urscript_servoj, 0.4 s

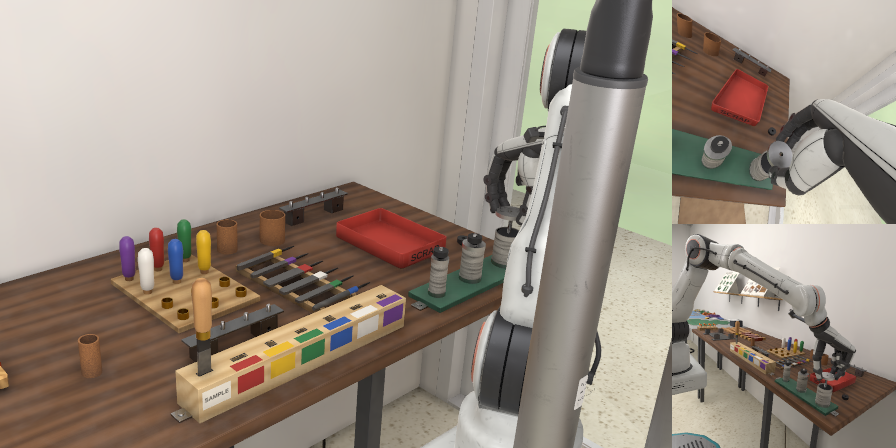R joints 62 26 87 26 54 -85, 471 -528 928, 3 0 -100, 97 -25 3, 45, tips 21 34 176, 34 101 178, 9 100 178, -14 58 84, -30 58 76. Torso joints 419. Base. Camera -352 689 1512, 68 -62 -40, -66 -75 4
servoj([1.0891, 0.4475, 1.5265, 0.4460, 0.9509, -1.4875])
rq_move(170)
set_thumb([0.021, 0.034, 0.176])
set_index([0.034, 0.101, 0.178])
set_middle([0.009, 0.100, 0.178])
set_ring([-0.014, 0.058, 0.084])
set_little([-0.030, 0.058, 0.076])
set_torso([0.419])
set_base([0.000, 0.000, 0.0000])

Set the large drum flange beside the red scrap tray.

servoj([0.9953, 0.5747, 1.3245, 0.3697, 0.9578, -1.3319])
rq_move(198)
set_thumb([0.022, 0.046, 0.174])
set_index([0.033, 0.095, 0.177])
set_middle([0.009, 0.093, 0.176])
set_ring([-0.015, 0.060, 0.080])
set_little([-0.030, 0.059, 0.072])
set_base([0.000, 0.000, -0.0005])
